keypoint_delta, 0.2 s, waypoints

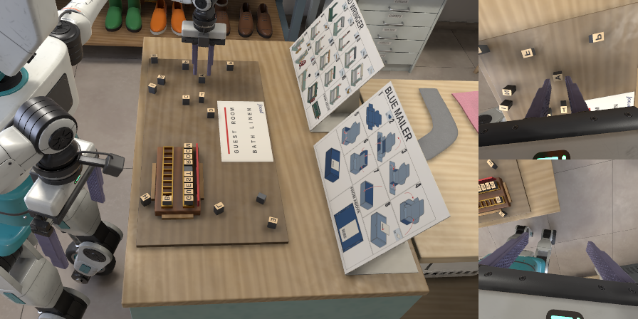R -211 715 420, 0 100 0, -25 0 -97, 128. L -26 947 1154, 0 100 0, 100 0 2, 32. Base. Camera 1893, 8 76 64, 100 -10 0

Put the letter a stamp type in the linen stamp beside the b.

R500500500 L501504501500499505501499502 B500500500
